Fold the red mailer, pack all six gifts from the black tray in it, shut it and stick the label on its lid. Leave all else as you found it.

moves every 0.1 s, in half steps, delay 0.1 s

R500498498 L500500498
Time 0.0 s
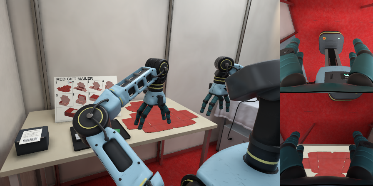C517 R594574431500600500410500457112t519434631i519566631m481566631r481434631e658555411 L516577399500600500590500543112t519566631i519434631m481434631r481566631e471557348

R500496498 L500496498
R500490498e498492500 L500490498e500492500
R500482498e498482500 L500480496e500482500
R500470498e500470502 L500470496e498470500
R500458496e500458502 L500460496e498460500
R500448496e500448502 L500450498e500450502
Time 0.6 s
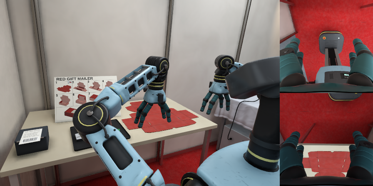C517 R594572431500600500410500457112t519434631i519566631m481566631r481434631e658553411 L516575399500600500590500543112t519566631i519434631m481434631r481566631e471555348

R500438498e498442500 L500440498e502442502
R500430498e494438500 L500430498e504438502
R500430498e494438500 L500430498e504438502
R498434496e496440500 L500434498e502440502
R498440496e498442502 L500440498e500442500
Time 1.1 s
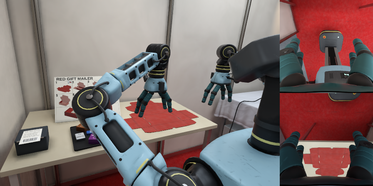C517 R594560431500600500410500457112t519434631i519566631m481566631r481434631e658541411 L516563399500600500590500543112t519566631i519434631m481434631r481566631e471544349

R500442498e498442502 L498442498e500442500
R500442498e498442500 L498442498e500444500
R500442498e498444500 L500442498e500446502
R500440498e498444500 L500442496e502446502
R500446498e498446502 L500446496e500448502
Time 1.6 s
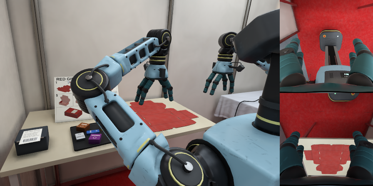C517 R594548431500600500410500457112t519434631i519566631m481566631r481434631e658530411 L516551399500600500590500543112t519566631i519434631m481434631r481566631e472532349

R500444498e498446502 L500444496e500446500
R500446496e500446502 L500446498e500446500
R500442496e498444500 L500442498e500444500
R500444496e498444500 L500444498e500446502
R500444498e498444502 L500444498e500446502
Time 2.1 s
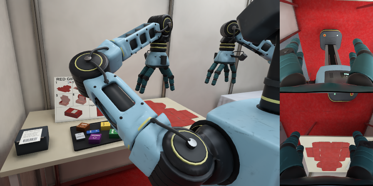C517 R594537431500600500410500457112t519434631i519566631m481566631r481434631e658519411 L516540399500600500590500543112t519566631i519434631m481434631r481566631e472521349

R498444498e498444502 L500444498e500444502
R498442498e498442502 L500442498e500444500
R500440496e498442500 L500442496e500442500
R500440496e498442500 L500442496e500444500
R500442496e498444500 L500442496e500444500
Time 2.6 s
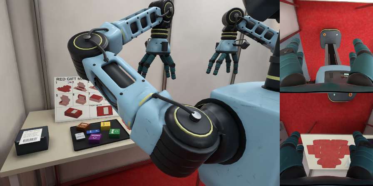C517 R594526431500600500410500457112t519434631i519566631m481566631r481434631e658508411 L516529399500600500590500543112t519566631i519434631m481434631r481566631e472510349

R500446498e498446502 L500444498e500446502
R500446498e498444502 L498444498e500446502
R500444498e498444502 L498444498e500446502
R500442496e498444500 L500444496e500444500
R500444496e498446500 L500446496e500446500
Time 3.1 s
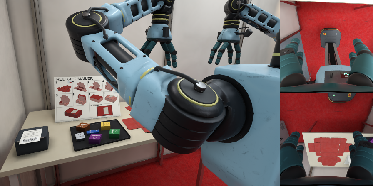C517 R594515431500600500410500457112t519434631i519566631m481566631r481434631e658497411 L516518399500600500590500543112t519566631i519434631m481434631r481566631e472499349

R500446496e498446502 L500448496e500448500
R500452498e500448502 L500452498e498450502
R498460498e502452502 L500460498e496454500
R498470498e502464502 L500470498e496466500
L498482496
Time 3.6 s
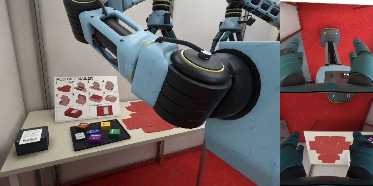C517 R594505431500600500410500457112t519434631i519566631m481566631r481434631e658486411 L516508399500600500590500543112t519566631i519434631m481434631r481566631e471488349

R500490496 L498490496
hold
hold
hold
hold
B502498500
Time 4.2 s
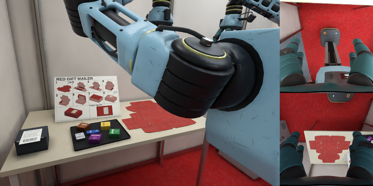C517 R594503431500600500410500457112t519434631i519566631m481566631r481434631e658484411 L516506399500600500590500543112t519566631i519434631m481434631r481566631e471486348

B508492500
B515484499
B523476499
B529469498
B535463498
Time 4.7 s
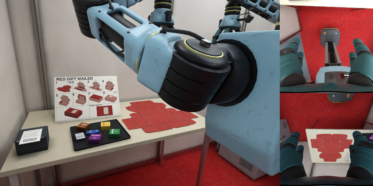C517 R597503440500600500410500457112t519434631i519566631m481566631r481434631e661483419 L519506408500600500590500543112t519566631i519434631m481434631r481566631e474486357

B539459498
B543455498
B546452498
B547450498
B547450498
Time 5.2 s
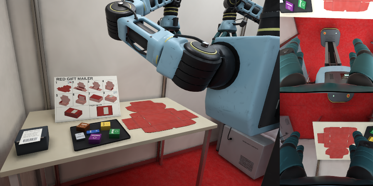C517 R610503470500600500409500458112t519434631i519566631m481566631r481434631e673483447 L532506440500600500591500542112t519566631i519434631m481434631r481566631e485486386

B547451497
B545453497
B541457498
B537461499
B532467499
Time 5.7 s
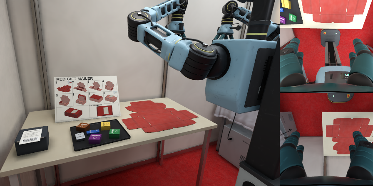C517 R624503503500600499409500458112t519434631i519566631m481566631r481434631e687484479 L546506473500600500591500542112t519566631i519434631m481434631r481566631e498486419

B525473499
B518480499
B512488499
R498496492
hold
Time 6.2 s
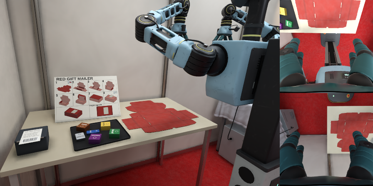C517 R630503517500600500409500459112t519434631i519566631m481566631r481434631e694483495 L552506487500600500591501541112t519566631i519434631m481434631r481566631e505486436

hold
hold
L504500502
hold
hold
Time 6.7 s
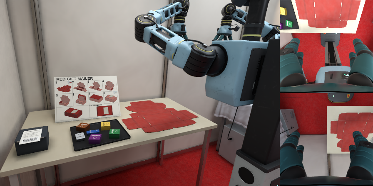C517 R630503516500600500409500459112t519434631i519566631m481566631r481434631e694484495 L551506486500600500591500541112t519566631i519434631m481434631r481566631e505486437

hold
hold
hold
hold
R498506502502498500500 L496506500500494500500
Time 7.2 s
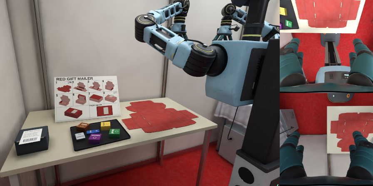C517 R630503516500600500409500459112t519434631i519566631m481566631r481434631e694484495 L551506486500600500591500541112t519566631i519434631m481434631r481566631e505486437

R481536519506482500500e496500502 L480536511502466498500e485492476
R463570537510466502500e492508510 L459572525506432498500e471494459
R446598552514452502500 L443600536508404496500e463508457
R440610560518446503500 L433612540510392494500e461526465
R438616566520444505500 L431618542510388494500e463538473
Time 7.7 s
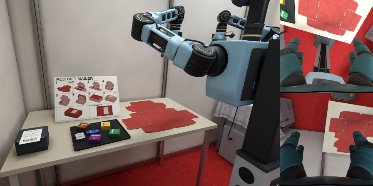C517 R624514522499600504418502443112t519434631i519566631m481566631r481434631e693485497 L546517491500600503571498571112t519566631i519434631m481434631r481566631e502485432

R440618566520442505500 L431620542510386494500e467544481
R440618564520442503500 L433620542510386494500e472542485
R440618564520442501500 L435620542510386492500e474552491
R440618564522444499500e463542533 L433620542510386490500
R440618564524444499500 L433620542510388488500
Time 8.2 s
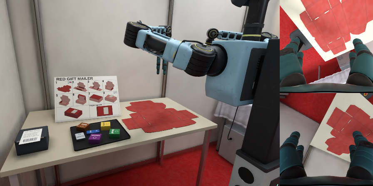C517 R612537536494599515445510417112t519434631i519566631m481566631r481434631e688491503 L532541500501600509500491600112t519566631i519434631m481434631r481566631e495493428

R440618564524444499500 L433620542510388486500
R440618566524444497500 L433620542510388486500
R440618564524444495500 L435620542510386484500
R440618566524444495500 L433620542511386482500
R440618564526444493500 L433620542511386480500
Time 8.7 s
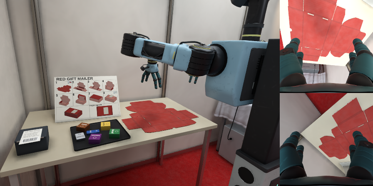C517 R600560550490596526480524405112t519434631i519566631m481566631r481434631e678500509 L519565509501599515430490570112t519566631i519434631m481434631r481566631e493504428

R440618564526446491500 L433620544511388478500
R440618564528446489500 L433620544511388478500
R440618566528446489500 L433620544511388478500
R440618566528446489500 L433618542511388478500e523560533
R444612562526450489500 L439612540511394478500e529558535
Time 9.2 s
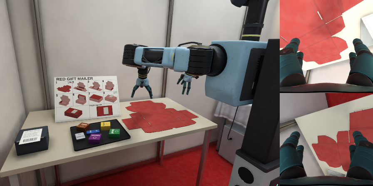C517 R587584564485592537518539410112t519434631i519566631m481566631r481434631e664510513 L505589518501598522400501500112t519566631i519434631m481434631r481566631e494515432

R459582543520462493500 L455582529508422484500
L476546515
hold
hold
hold
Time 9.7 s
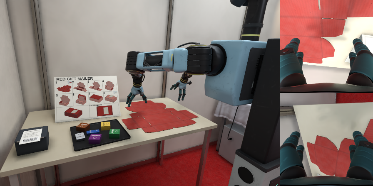C517 R581597571481589542537546419112t519434631i519566631m481566631r481434631e654519513 L498602523500597526409510460112t519566631i519434631m481434631r481566631e497523436

hold
R500530498 L500530498
R500560496 L500560496
R502586492 L502586492
R500592490 L502590492
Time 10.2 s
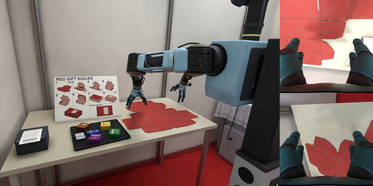C517 R581602571481589542537546419112t519434631i519566631m481566631r481434631e653521512 L498607523500597526409510460112t519566631i519434631m481434631r481566631e498525437

R500580490 L502580492
R500562488 L504562494
R500538484 L512536490
R499518476e494504498 L520518487
R495506472e496494500 L524504485
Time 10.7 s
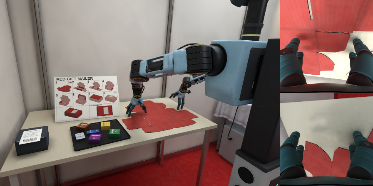C517 R580616569481588542537547420112t519434631i519566631m481566631r481434631e648530510 L499621522500597526409510460112t518566631i519434631m481434631r481566631e502533439

R497504468 L529502481
R511506462496502498500 L537500471
R531508455490502496500i500502499m500503499 L547500459t501498501
R548510449486500494500i500503499 L556500448
R558512446484500494500i500504499m500505498 L562500442t501497501e475480471
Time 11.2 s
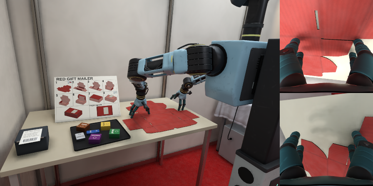C517 R582616563482590540537544418112t519434631i519564632m481563632r481434631e650528511 L505621517499596526409509460112t518568630i519434631m481434631r481566631e499531436

R562512446482500493500 L564500440
R562512446482500493500i500503499m500505498 L564500440t501496501
R560514448482500491500i500504498m500504498 L564500440
R560514446482500491500 L564500440t501496502
R560512446482500491500m500503499 L562500440
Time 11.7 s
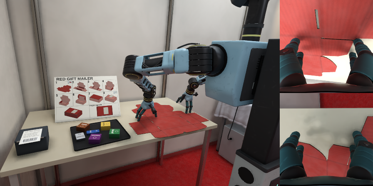C517 R593618552487595529539532414112t519434631i519566631m481567631r481434631e660525512 L517621506498596526409509460112t519567630i519434631m481434631r481566631e495528431

R562512444482500493500 L562500440
R560512444484500494500m500502500e540490497 L562500440
R560510444482500493500i500501500m500501500 L564502440
R560512442482500491500 L564502440t500496501e495520480
R558512446482500491500i500499500m500501500 L560502444e495528476
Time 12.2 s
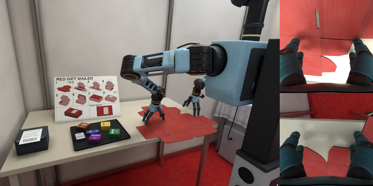C517 R605620542492598518540519411112t519434631i519568630m481567631r481434631e669524512 L529621494499596526409509460112t519567631i519434631m481434631r481566631e492528426

R543508459m500501500 L545500457e497526480
Rm500501499 Lt501495502
Rm500501499
R504502494m500501499
hold
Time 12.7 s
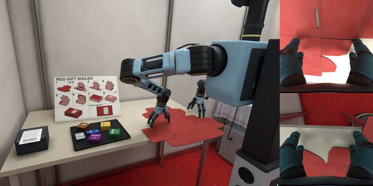C517 R611621536495599511541512410112t519434631i519566631m481566631r481434631e674523511 L535621488499597526409510460112t519566631i519434631m481434631r481566631e492531423

Ri500501500 L502502498
R502496496 L502498498
R502476496 L502476498
R496456492 L504454492500506500500
R475454471498500500500i500499501 L521452465498534506500
R452468444494500498500m500499500 L538464433494568514500t500502499e490472490
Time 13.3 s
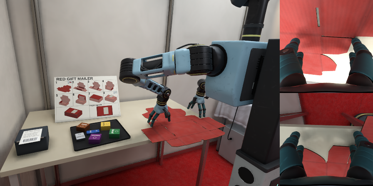C517 R612619535495599511541512410112t519434631i519567631m481567631r481434631e676522511 L536618488499597526408510461112t519563632i519434631m481434631r481566631e491530422

R428484420492500496500i500499500 L555482408489596520500t499503499e494474498
R417494407492502496500 L561490396487610524500t499503499e498476506
R411498401490502496500 L565494390487618526500e503480516
R411500399490500496500 L568496388485620526500e509486526
R411500397490500496500 L570496388485620526500e517488541
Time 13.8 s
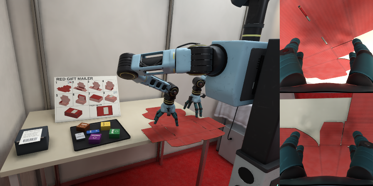C517 R599615521497600507541507409112t519434631i519566631m481566631r481434631e666521512 L546613472501598520402497519112t518565631i519434631m481434631r481566631e489525421

R415504401490500498500 L570496388485618526500e524492553
R430524420492500498500 L573502396489610526500e542502573
R450546442 L577514412493596526500
R473556467496500500500 L582534441503566524500
R489552484 L585552469515536520500
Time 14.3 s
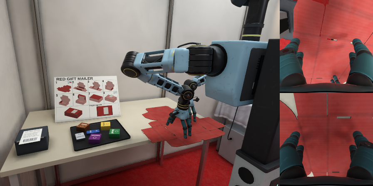C517 R583618504500600501541501409112t519434631i519566631m481566631r481434631e650526511 L560613451496599514445486582112t518565631i519434631m481434631r481566631e495525432

R498536494 L572558488529516519500
L552554498539506517500
Ri500499501 L532546505545502517500
Rm500500501 L518538511545500517500e577558526
L510526510534500511500e559534524
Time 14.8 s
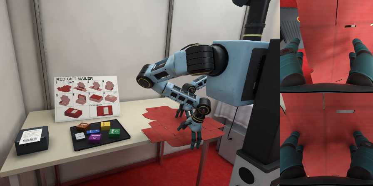C517 R581623502500600500541500409112t519433631i519567630m481566630r481433631e647530510 L572624448485593532463464586112t518565631i519434631m481434631r481566631e512541445

Rm500499501 L504512506520500507500e537514517
hold
hold
Rt500501501
Ri500498501 L500500500
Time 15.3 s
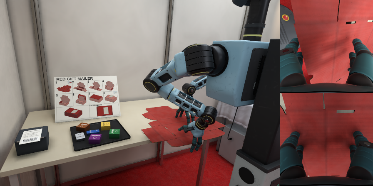C517 R581623502500600500541500409112t519433631i519567631m481567631r481434631e647530510 L573627449480587546465450579112t518565631i519434631m481434631r481566631e520546448

Rr500501501 L500496502
L496476510496500498500
L489454520490500496500
Rt499502500m500498501 L485436528482500491500
L485428534476498489500
Ri500498501 L483428543476498489500
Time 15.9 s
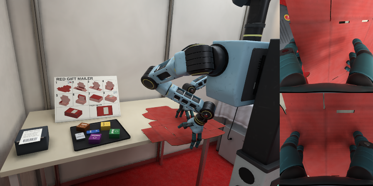C517 R581623502500600500541500409112t519434631i519567631m481566631r481434631e647530510 L572621451481589542464454581112t518565631i519432630m481432630r481566631e516540448

L480432553480500489500i500504502m500504502e448416486
Rr500502500 L476440561486500494500i500505502m500505502e454422487
L472450567492500496500i500505502m500506502e466436485
Ri500497501 L470462571i500505502e472448485
L468476573i500505502m500505502e480460487
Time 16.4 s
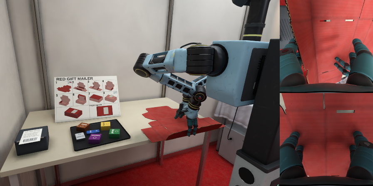C517 R581623502500600500540500408112t519434631i519567631m481566631r481434631e647530510 L568609460486594530462467586112t518565631i519432630m481432630r481566631e506526445

L468492575
Rr500502501 L468508575m500504502
Rt500502501 L470526571i500505502
L472536563m500506503
Rt500503502 L479532545i500507503m500508503
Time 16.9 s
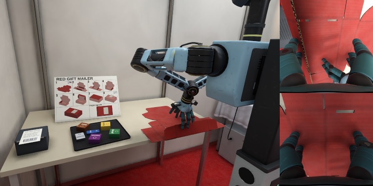C517 R581623502500600500540500408112t519433630i519566631m481566631r481433630e647530510 L562608474487595529462468587112t518565631i519431630m481431630r481566631e503521444

Rt499503502 Li500508503
Rr500503502 Li500511504m500512504
R502518498 Li500514505m500515506
Li500516506m500517506
Rm500499500 Li500517506m500518507
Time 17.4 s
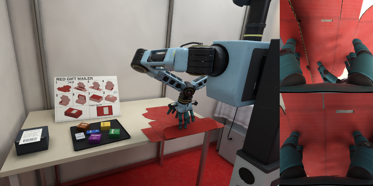C517 R581623502500600500540500408112t519433631i519566631m481566631r481433631e647530510 L560611478488596527462471588112t518565631i519427628m481427628r481566631e503522443

Rt500504501r500504501 Li500518507m500520507
Li500520507m500521507
L496506508i500521507m500522507
L502488490i500521507m500523508
Rt499505502r500505502 L513470468i500521507m500523507e500486502
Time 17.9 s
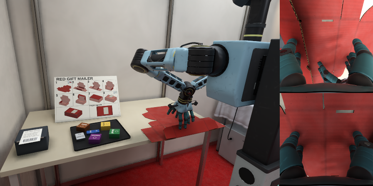C517 R581623502500600500540500408112t519433631i519566631m481565631r481433631e647530510 L560611478488596526462471588112t518565631i519429629m481429629r481566631e503522443

L522464445i500520506
L522472425m500515504
Rm500499501 L491490412i500506501m500507502
L449506408498500500500i500499500m500501501e448494440
Ri500497502 L408522419492500496500i500494499m500496499e423496394
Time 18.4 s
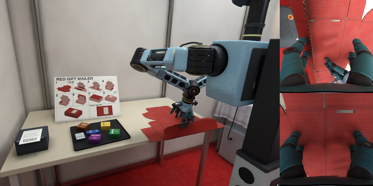C517 R581623502500600500540500408112t519434631i519567631m481566631r481434631e647530510 L563606467487595529462468587100t518565631i519449635m481449636r481566631e502520442

L386532432484500494500i500488497m500494499e411502353
L378538444478498491500i500488496m500492498e415512325
L379538456478498491500i500490497m500492498e437516326
L402524491i500494498m500493497e466516375
Ri500496501 L431508530496500498500m500494497
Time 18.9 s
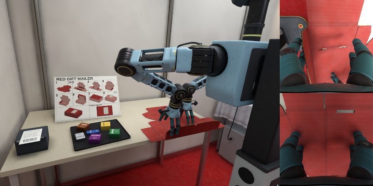C517 R581623502500600500540500408112t519434631i519567631m481567631r481434631e647529510 L543612454491598520460478589112t518565631i519437632m481440634r481566631e487521415

L462498563504500502500m500495497
L486498580508500504500
Rr500505502 L507502582510500506500
L528506577512500506500
Rm500498500 L550508566510500504500m500501501e529518581
